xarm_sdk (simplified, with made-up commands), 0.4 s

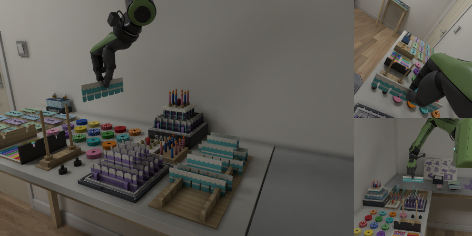R 379 -285 264, -2 10 -99, 17 98 9, 0, tips 15 39 124, 17 53 125, 6 44 67, -10 41 59. Base. Camera -161 -729 367, 88 37 -29, 39 -92 0
arm.set_servo_cartesian([378.9, -284.7, 264.3, 174.7, -2.2, 170.5])
arm.set_gripper_position(0)
arm.move_thumb(15.4, 39.0, 124.1)
arm.move_index(16.6, 52.5, 125.4)
arm.move_middle(6.4, 44.2, 66.8)
arm.move_ring(-9.8, 41.5, 58.8)
base.move(0.0, 0.0, 0.0)

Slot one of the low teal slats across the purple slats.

arm.set_servo_cartesian([378.1, -285.6, 264.1, 174.7, -2.2, 170.5])
arm.set_gripper_position(1)
arm.move_thumb(16.1, 44.5, 122.5)
arm.move_index(17.3, 47.4, 123.8)
arm.move_middle(6.4, 43.7, 67.2)
